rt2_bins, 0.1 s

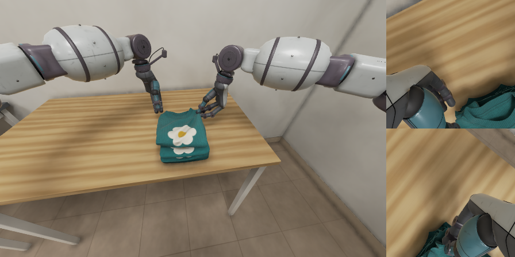R 752 -138 895, -2 78 -63, 1 -63 -78, 0, tips 20 50 153, 30 61 154, 5 61 154. L 802 56 907, -69 -12 -72, -72 -5 69, 34, tips 21 -31 153, 30 -85 155, 6 -85 155. Base. Head -10 42. Camera 257 -14 1248, 73 -13 -67, -17 -98 0

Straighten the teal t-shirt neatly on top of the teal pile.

0 128 128 128 128 128 128 255 128 128 128 128 128 128 128 128 128 127 134 129 125 131 138 181 128 129 128 128 127 128 128 128 128 128 128 128 128 128
